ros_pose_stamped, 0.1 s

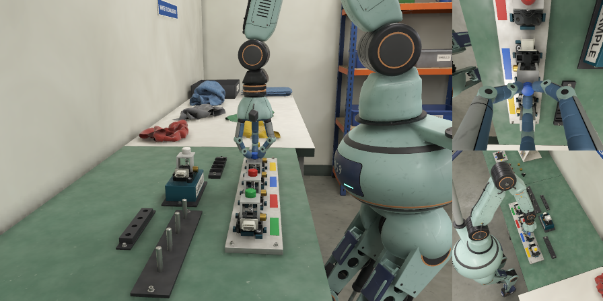R 284 -72 81, -1 0 -100, 71 -70 -1, 17, tips 0 -17 146, 15 9 146, -13 7 146. Base. Camera 502 892 364, -14 -95 -27, -99 15 -2
pose: {position: {x: 0.2841, y: -0.0720, z: 0.0813}, orientation: {x: -0.922, y: -0.387, z: 0.003, w: 0.002}}
gripper: {position: 0.0168}
thumb: {thumb_x: 0.0000, thumb_y: -0.0171, thumb_z: 0.1457}
index: {index_x: 0.0152, index_y: 0.0086, index_z: 0.1460}
middle: {middle_x: -0.0127, middle_y: 0.0073, middle_z: 0.1460}
base: {forward: 0.0000, left: 0.0000, turn_left: 0.000}

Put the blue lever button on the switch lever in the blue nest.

pose: {position: {x: 0.2841, y: -0.0720, z: 0.0793}, orientation: {x: -0.922, y: -0.387, z: 0.003, w: 0.002}}
gripper: {position: 0.0017}
thumb: {thumb_x: 0.0000, thumb_y: -0.0090, thumb_z: 0.1419}
index: {index_x: 0.0051, index_y: 0.0026, index_z: 0.1410}
middle: {middle_x: -0.0026, middle_y: 0.0021, middle_z: 0.1409}
base: {forward: -0.0002, left: 0.0002, turn_left: 0.000}
